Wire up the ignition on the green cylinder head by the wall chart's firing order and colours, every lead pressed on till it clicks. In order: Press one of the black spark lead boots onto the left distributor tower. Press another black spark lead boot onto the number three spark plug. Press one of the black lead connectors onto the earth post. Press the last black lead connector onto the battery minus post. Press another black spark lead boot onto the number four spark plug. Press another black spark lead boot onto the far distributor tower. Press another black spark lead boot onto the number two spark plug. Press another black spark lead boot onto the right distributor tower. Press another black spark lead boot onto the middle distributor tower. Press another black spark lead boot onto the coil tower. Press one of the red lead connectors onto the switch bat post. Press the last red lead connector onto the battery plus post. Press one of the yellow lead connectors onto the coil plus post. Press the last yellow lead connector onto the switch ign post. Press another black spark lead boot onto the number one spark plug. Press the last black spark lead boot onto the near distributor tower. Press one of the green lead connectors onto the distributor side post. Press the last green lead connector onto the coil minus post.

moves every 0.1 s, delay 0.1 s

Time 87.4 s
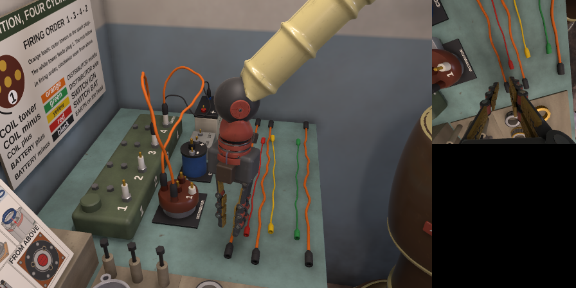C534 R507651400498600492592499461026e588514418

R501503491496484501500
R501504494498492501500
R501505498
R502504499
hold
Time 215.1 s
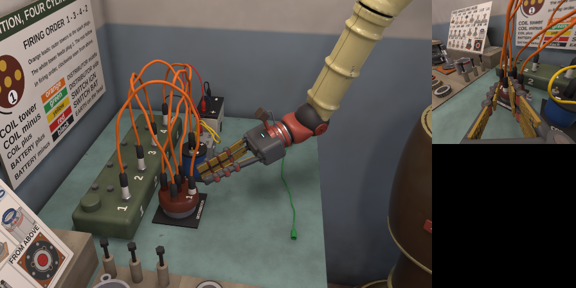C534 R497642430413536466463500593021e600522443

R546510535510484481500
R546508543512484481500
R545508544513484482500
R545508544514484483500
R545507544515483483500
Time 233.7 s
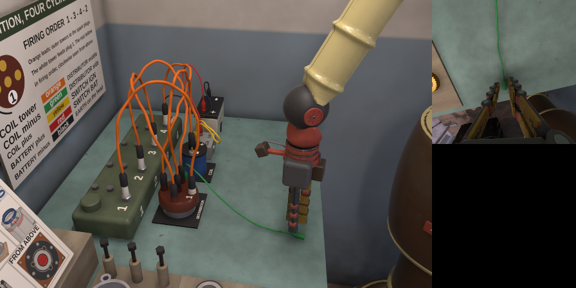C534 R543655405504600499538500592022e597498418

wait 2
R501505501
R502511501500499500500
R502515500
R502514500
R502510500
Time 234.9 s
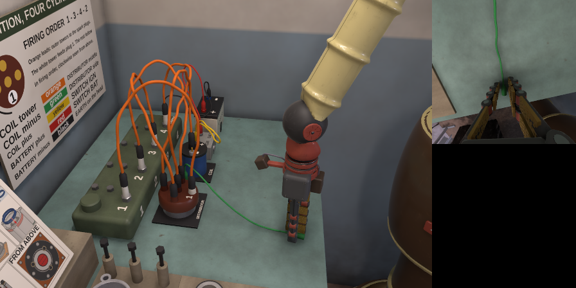C534 R543662405504600499538500593022e593503417

hold
hold
hold
hold
hold
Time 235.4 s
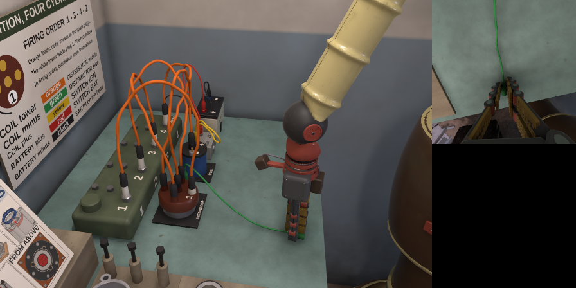C534 R543663405504600499538499593012e593503416

hold
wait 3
R501494500
R500489500500501501500
R492486503501504504500
R483487507503508507500
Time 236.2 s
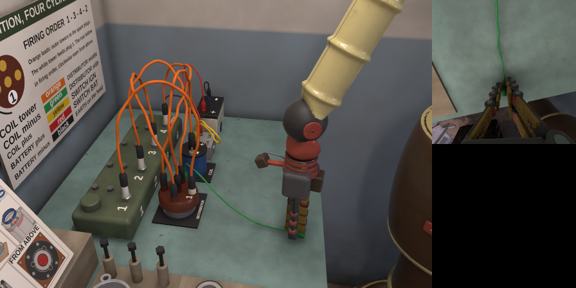C534 R543661405503600499538500592012e594502417

R471487512506512511500
R462486517509515514500
R457485522511516516500
R457483526513515518500
R458482529515514519500
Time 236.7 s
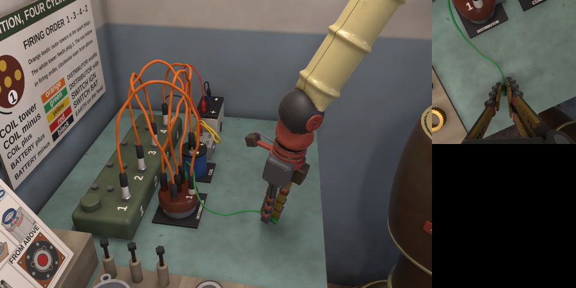C534 R527655413485598512557499582012e597501417

R459482531516513519500
R461484532519511520500
R464485532521509520500
R468486531523507521500
R471488531525506521500
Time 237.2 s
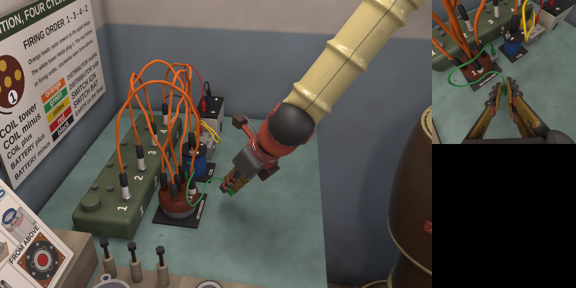C534 R505647429461581545574498567012e601513415

R474488529526505521500
R477486528526504520500
R481483527525503519500
R485480526524503517500
R490480523521504514500
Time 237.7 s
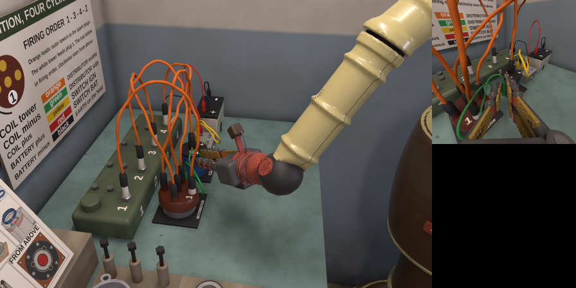C534 R491641445446537575581497559012e594535411

R493481519517504512500
R495486515513503509500
R497492512509502506500
R498497508505501503500
R499501505
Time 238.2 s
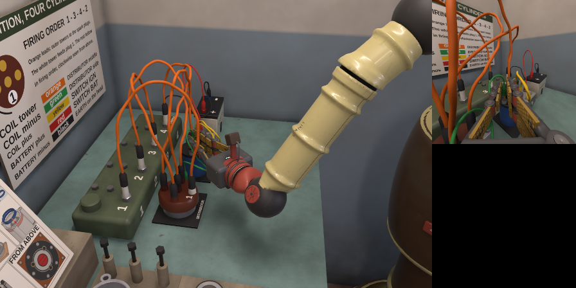C534 R486634454447505585584496553012e587548412

R500502503
Re484496496
hold
hold
Re489497496
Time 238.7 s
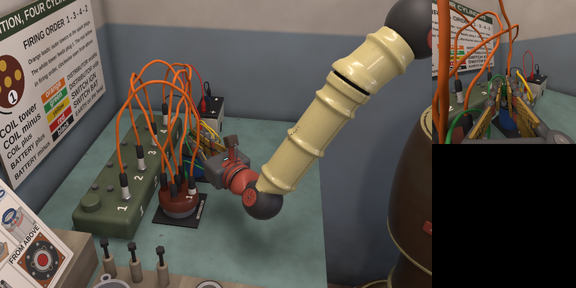C534 R486635456447504585585496553012e585549412

hold
hold
hold
hold
R502500500500500501500
R502502499
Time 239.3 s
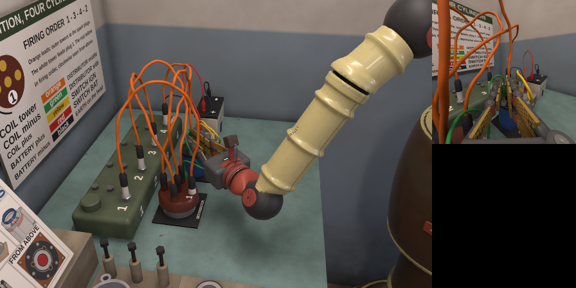C534 R486635456447504585585496553012e585549412

R501504499500500501500
R501503500
R502503500
R502504500
R503505500499500499500
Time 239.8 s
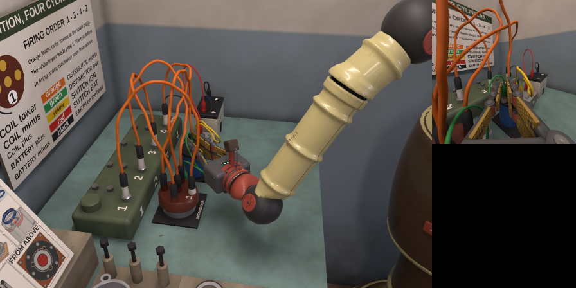C534 R486637455447503585585497553012e584551412

R503506500
R504508500498500499500
R504510500
R504509500498500498500
hold
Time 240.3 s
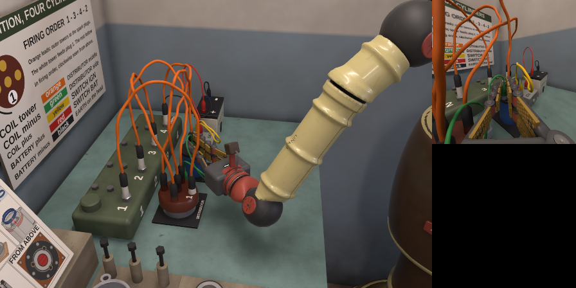C534 R486640455447503585585498553012e583553411

R503501500499500499500
R502498500501500500500
R501497500
R501495500
hold
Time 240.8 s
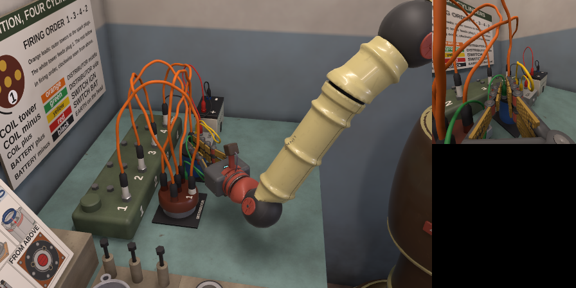C534 R486640455447503585585497553012e583553411

Re492499498
R501495500
R501495500501500501500
hold
R501497500
R501499500500500501510
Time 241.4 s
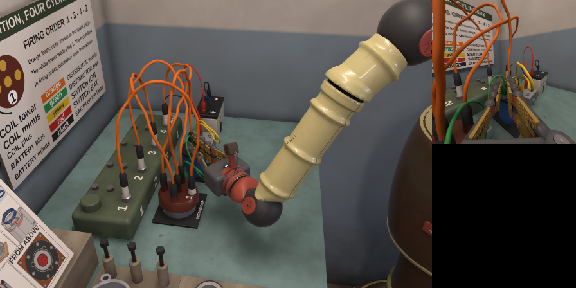C534 R486640455447504585585497553012e583552411

R501500500500500500506
hold
hold
hold
hold
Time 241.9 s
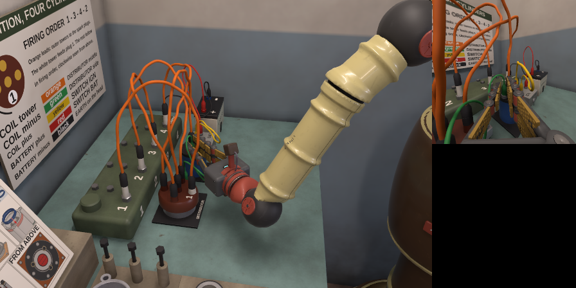C534 R486640455447504585585497553017e582552411

R503497500
R506496496
R509495489
R515493479
R522490469498500500500
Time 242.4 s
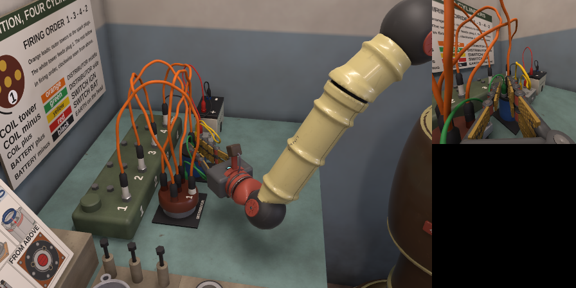C534 R488639452447504585585497553018e583551410

R530489463493498497500
R537489462489495494540
R540488472486492491540
R540489483485490490540
R540487494485489489540
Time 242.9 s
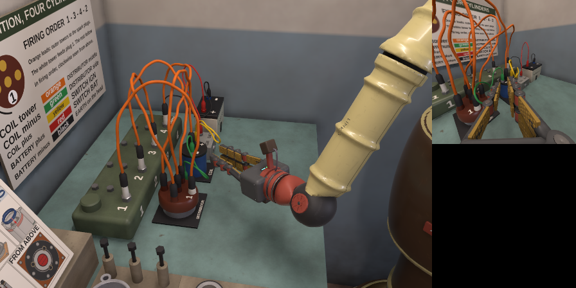C534 R504634435440522577579499561018e597534404

R542484503486489488540
R543480513487490487537
R544478524487491486500
R542477533487493486500
R534480538489494487500
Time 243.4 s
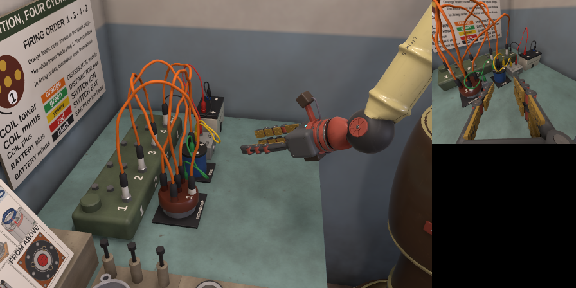C534 R525626440435552556566500575053e624507418

R524485537492495489500
R515489531495496492500
R510491525496497494500
R507493518498498495500
R505494513499499497500
